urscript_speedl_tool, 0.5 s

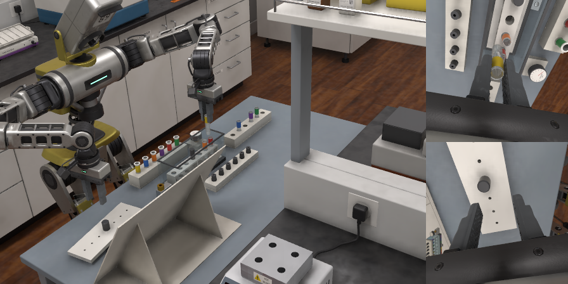R -403 945 1320, 0 100 0, -88 0 48, 40. L -80 882 1651, 0 100 1, -80 0 61, 15. Base. Camera 1071, -3 51 86, 100 7 0

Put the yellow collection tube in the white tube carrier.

speedl(in_tool([0.000, 0.000, 0.000, 0.00, 0.00, 0.00]), a=5) # right
rq_move(163) # right
speedl(in_tool([0.058, 0.028, 0.096, 0.00, 0.00, 0.00]), a=5) # left
rq_move(232) # left
set_base([0.000, 0.000, 0.000])
